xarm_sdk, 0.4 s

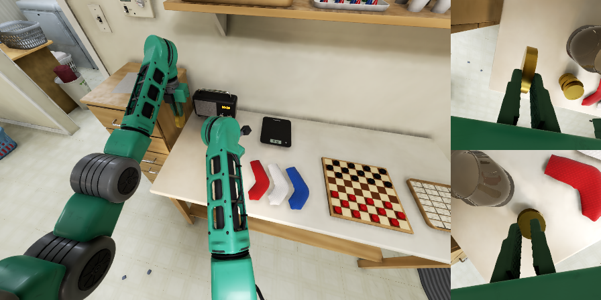R 545 281 183, 38 17 -91, 7 -99 -15, 15. L 515 546 244, 0 0 -100, 53 -85 0, 14. Base. Camera 255 50 697, 45 40 -80, 67 -74 0
right.set_servo_cartesian([545.0, 281.2, 182.8, -170.6, -23.0, 0.4])
right.set_gripper_position(123)
left.set_servo_cartesian([515.3, 545.6, 243.8, -179.9, -0.2, 32.3])
left.set_gripper_position(112)
base.move(0.0, 0.0, 0.0)

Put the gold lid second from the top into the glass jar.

right.set_servo_cartesian([538.0, 293.7, 142.7, -177.6, -30.4, 8.5])
right.set_gripper_position(596)
left.set_servo_cartesian([515.2, 545.5, 243.7, -179.9, -0.2, 32.3])
left.set_gripper_position(0)
